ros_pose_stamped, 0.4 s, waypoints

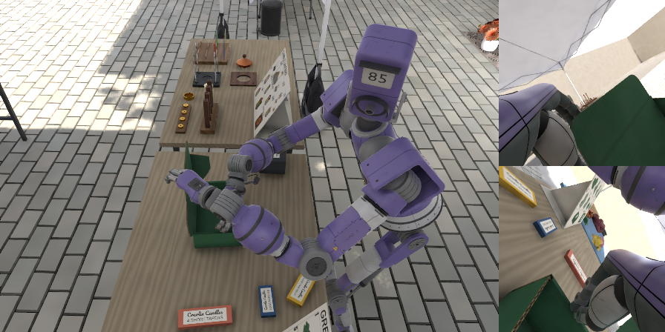R 526 48 95, 47 23 -85, -5 97 24, 0, tips 12 40 123, 21 47 124, 4 52 125, -13 50 121. L 643 20 277, 37 -51 -78, -55 55 -63, 73, tips 15 -3 125, 21 -91 126, 4 -90 125, -12 -91 121. Base. Camera 574 856 1108, -12 -73 -67, -99 14 1
right_pose: {position: {x: 0.5265, y: 0.0483, z: 0.0954}, orientation: {x: 0.004, y: 0.963, z: 0.123, w: 0.241}}
right_gripper: {position: 0.0000}
right_thumb: {thumb_x: 0.0120, thumb_y: 0.0401, thumb_z: 0.1232}
right_index: {index_x: 0.0215, index_y: 0.0466, index_z: 0.1243}
right_middle: {middle_x: 0.0037, middle_y: 0.0518, middle_z: 0.1248}
right_ring: {ring_x: -0.0128, ring_y: 0.0503, ring_z: 0.1214}
left_pose: {position: {x: 0.6430, y: 0.0197, z: 0.2767}, orientation: {x: -0.342, y: 0.878, z: -0.325, w: 0.082}}
left_gripper: {position: 0.0728}
left_thumb: {thumb_x: 0.0147, thumb_y: -0.0028, thumb_z: 0.1245}
left_index: {index_x: 0.0206, index_y: -0.0909, index_z: 0.1257}
left_middle: {middle_x: 0.0045, middle_y: -0.0902, middle_z: 0.1254}
left_ring: {ring_x: -0.0122, ring_y: -0.0911, ring_z: 0.1213}
base: {forward: 0.0000, left: 0.0000, turn_left: 0.000}

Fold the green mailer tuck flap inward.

right_pose: {position: {x: 0.5265, y: 0.0455, z: 0.0737}, orientation: {x: -0.001, y: 0.966, z: 0.111, w: 0.234}}
right_thumb: {thumb_x: 0.0146, thumb_y: 0.0449, thumb_z: 0.1228}
right_index: {index_x: 0.0226, index_y: 0.0515, index_z: 0.1256}
right_ring: {ring_x: -0.0128, ring_y: 0.0504, ring_z: 0.1214}
left_pose: {position: {x: 0.6427, y: 0.0177, z: 0.2527}, orientation: {x: -0.250, y: 0.898, z: -0.355, w: 0.066}}
left_thumb: {thumb_x: 0.0148, thumb_y: -0.0028, thumb_z: 0.1245}
left_index: {index_x: 0.0205, index_y: -0.0910, index_z: 0.1257}
left_middle: {middle_x: 0.0045, middle_y: -0.0904, middle_z: 0.1255}
left_ring: {ring_x: -0.0121, ring_y: -0.0909, ring_z: 0.1216}
base: {forward: 0.0001, left: 0.0001, turn_left: 0.000}
